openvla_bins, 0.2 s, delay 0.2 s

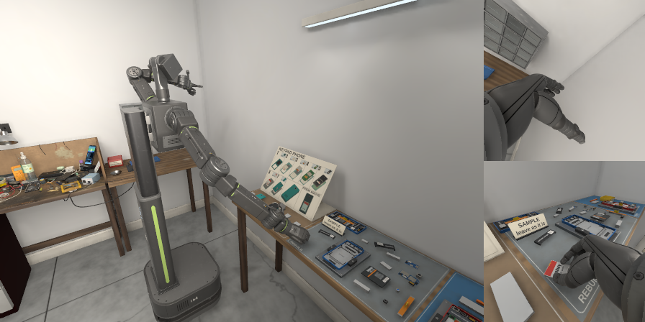R 266 331 988, 36 55 76, 84 17 -52, 12, tips 13 22 104, 13 55 105, 6 37 62, -8 34 55, -18 33 49. L -328 -541 1678, 73 -5 68, 68 -8 -73, 81, tips 13 10 103, 18 -89 104, 3 -90 105, -11 -90 102, -24 -88 86. Base. Camera 1439, -3 -94 -35

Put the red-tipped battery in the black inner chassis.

121 106 130 133 136 129 0 128 128 128 128 128 128 128 128 127 128 128 127 128 129 127 128 128 128 128 128 128 255 128 128 128 128 128 128 128 128 128 128 128 128 128 128 128 128 128 128
